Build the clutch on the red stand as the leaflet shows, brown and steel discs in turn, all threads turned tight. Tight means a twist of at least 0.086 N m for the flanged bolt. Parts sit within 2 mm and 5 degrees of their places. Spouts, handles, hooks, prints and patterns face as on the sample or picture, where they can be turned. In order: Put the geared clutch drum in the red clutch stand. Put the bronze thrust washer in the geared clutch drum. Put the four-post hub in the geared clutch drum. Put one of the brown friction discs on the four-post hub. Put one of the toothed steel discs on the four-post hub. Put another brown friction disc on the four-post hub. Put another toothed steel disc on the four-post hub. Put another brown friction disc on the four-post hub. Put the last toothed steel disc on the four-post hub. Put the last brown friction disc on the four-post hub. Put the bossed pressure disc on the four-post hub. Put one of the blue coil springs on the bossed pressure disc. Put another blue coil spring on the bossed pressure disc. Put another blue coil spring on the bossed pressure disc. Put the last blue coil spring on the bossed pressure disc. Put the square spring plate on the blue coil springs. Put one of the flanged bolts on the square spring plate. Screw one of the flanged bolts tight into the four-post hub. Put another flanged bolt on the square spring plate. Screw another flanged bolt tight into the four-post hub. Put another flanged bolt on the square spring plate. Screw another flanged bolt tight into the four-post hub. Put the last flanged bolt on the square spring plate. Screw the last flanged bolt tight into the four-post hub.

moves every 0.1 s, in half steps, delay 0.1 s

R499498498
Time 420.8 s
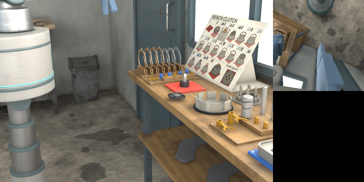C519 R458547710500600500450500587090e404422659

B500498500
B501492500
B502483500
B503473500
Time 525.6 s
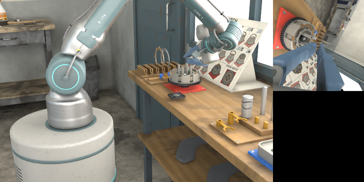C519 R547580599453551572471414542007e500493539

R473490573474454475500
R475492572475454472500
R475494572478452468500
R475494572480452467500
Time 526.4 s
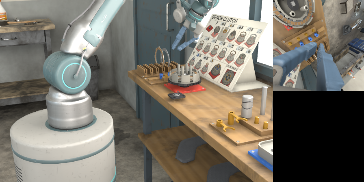C519 R538578630455588514415453523007e492497567

R478502593497448457500
R477502600501448455500
R476504602504452458500
R477506600507458463500
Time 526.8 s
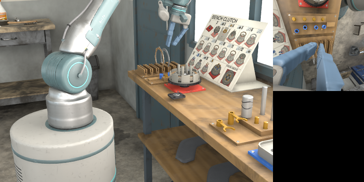C519 R534579650482598500402482488007e483500580

R483506579506470475500
R487506553506482484500
R496504524505492493500
hold
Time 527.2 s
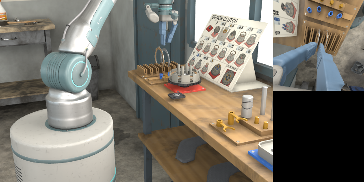C519 R530581665498600501405499469007e479503586

hold
hold
R498496496500500500500
hold
R498506496
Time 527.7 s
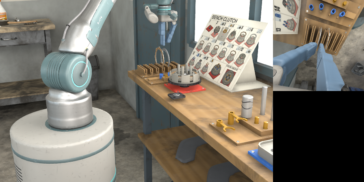C519 R530581666499600502405499468007e479503586

R499522494
R499534494
R500536496
R501532497
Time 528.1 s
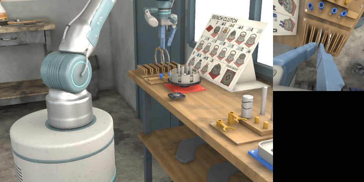C519 R530587665499600502405499468007e480503586

R502522499
R501512497
hold
hold
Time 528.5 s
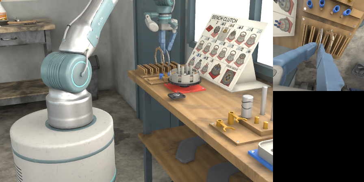C519 R531591665499600502405499469007e480504587

R499496498
hold
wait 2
R501496493
hold
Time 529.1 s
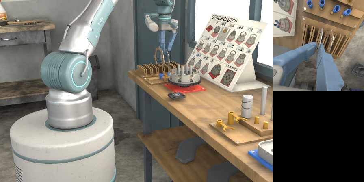C519 R531591665499600502405499468007e480504587

hold
hold
R499496498500500500493
hold
hold
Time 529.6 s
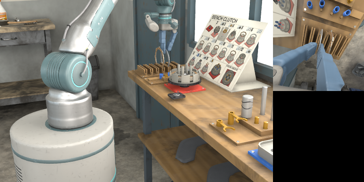C519 R531591665499600502405499468001e480504587

hold
hold
hold
R498476496
R500454496
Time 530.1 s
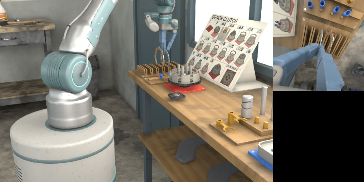C519 R531591665498600501405499468000e480504586

R502446486500504500500
R505458473500508500500
R513468447498520501500
R518472422499534503500
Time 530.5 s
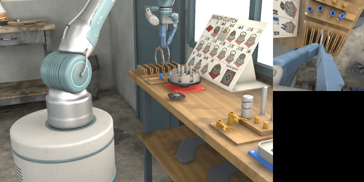C519 R532581662499600502404499472000e479500582

R522478398498550514500
R522480388498560528500
R522486392501564539500
R517490405506562546500
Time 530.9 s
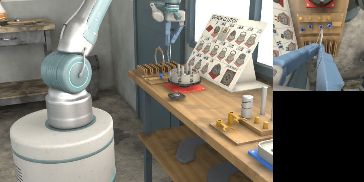C519 R536578641486599503401486508000e483493569

R514492418512558548500
R514494427515554546500
R515494433519550544500
R512494437524548542500
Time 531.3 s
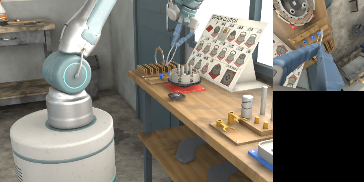C519 R539577625460589524422454543000e491492557

R513494438529546537500
R515494439530546535500
R518496440533544533500
R517498439534542530500
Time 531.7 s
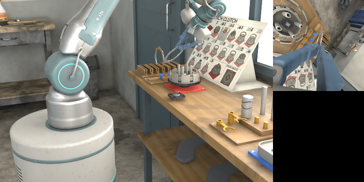C519 R543576613452568556455427551000e494490544

R519500433536540525500
R521502432535538521500
R520508435533534518500
R516512441527528514500
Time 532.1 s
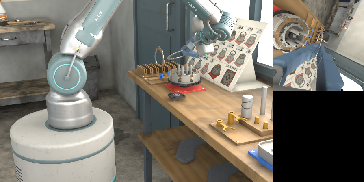C519 R547576599462542583482409538000e498491533

R511518457517518507500
R504520476510510502500
R500514491
hold
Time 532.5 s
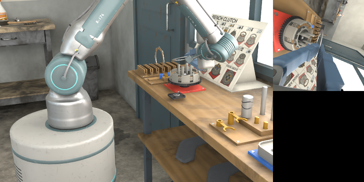C519 R550580591472530591491405528000e502493528

hold
hold
hold
R496498502501500502500
R495498504
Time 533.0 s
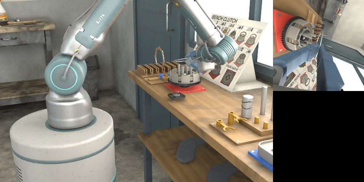C519 R550580591471530591491405528000e502493528

hold
hold
hold
R496510500502500499500
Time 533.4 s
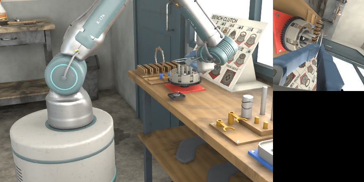C519 R550581591471529591491404528000e502493529

R495524498504500498500
R495530498504500498500
R496528500
R496522502
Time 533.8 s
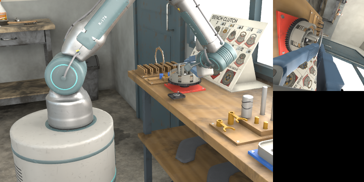C519 R549586591471528592491404526000e506496529

R496518502
R498516501
R498514501
hold
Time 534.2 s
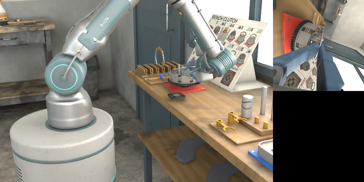C519 R549590591471528592491404526000e508498529

hold
hold
R497498499500500500509
hold
R501496493
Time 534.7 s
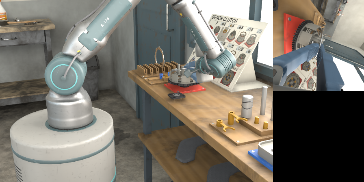C519 R549591591471528592491404526001e508498529

R504494480
R507494472496500497500
R506494475491500495500
R503496488479498492500
